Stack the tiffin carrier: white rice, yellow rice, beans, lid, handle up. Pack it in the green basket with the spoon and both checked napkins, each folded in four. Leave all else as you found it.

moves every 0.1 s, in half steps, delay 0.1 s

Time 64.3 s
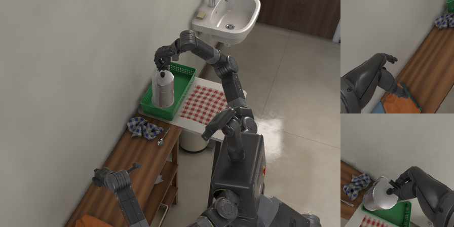C549 R489823613492600503407492535000t516539624i519555626m504553624r487554621l473554609e568831619 L434856468494600506567509426096t515512623i523394624m507394625r490460566l478461560e488843385

R530490593502502499500
R529490592r501497499e520504503
R529490592501502502500e518500502
R530490593
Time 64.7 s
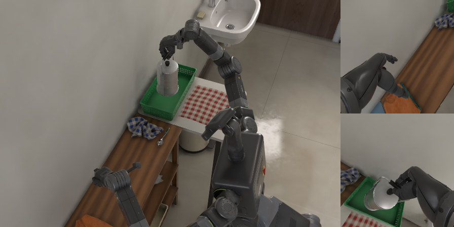C549 R495824633492600503407492536000t515539624i519555626m504553624r488554621l473554609e573834621 L434855469494600506567509426096t515512623i523394624m507394625r490460566l478461560e488843385

R529490592502502499500
R529490592502502499500
R528490590
R528490590503502501500
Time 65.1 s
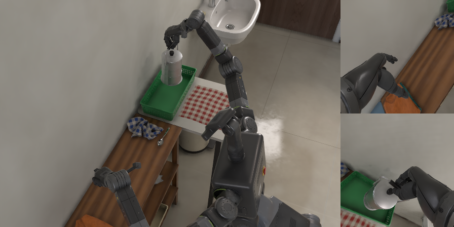C549 R500824654492600503408492537000t515539624i519555626m504553624r488554622l473554609e574834621 L434856469494600506567509426096t515512623i523394624m507394625r490460566l478461560e488843385

R526490582
R520490561502502499500
R514488539
R508486516
